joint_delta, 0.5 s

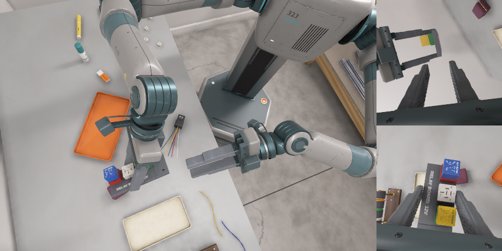R joints 103 47 -84 89 75 -85 -82, 770 -350 1109, 51 -8 -86, -73 -57 -38, 63. L joints 83 15 -75 101 -144 39 -67, 708 -208 1142, 56 -80 -21, 25 40 -88, 40. Torso joints 650. Camera 799 -249 1701, -33 -1 -95, -32 94 10

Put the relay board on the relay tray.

R455670482614497579212490 L500503500502502499499500
